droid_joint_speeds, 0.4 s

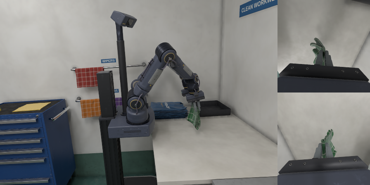R joints 1 32 23 108 -45 44 -40, 471 -103 1004, 20 8 -98, -98 2 -20, 11. L joints 1 41 36 104 -57 53 -24, 472 34 1005, 21 -8 -97, 98 2 21, 7. Torso joints 579. Base. Camera 119 -1312 1420, -3 97 -22, 100 2 -7

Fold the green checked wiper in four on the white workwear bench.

[0.00, 0.00, 0.00, 0.00, 0.00, 0.00, 0.00, 0.94, 0.00, 0.00, 0.00, 0.00, 0.00, 0.00, 0.00, 0.96, 0.000, 0.000, 0.000, 0.000]
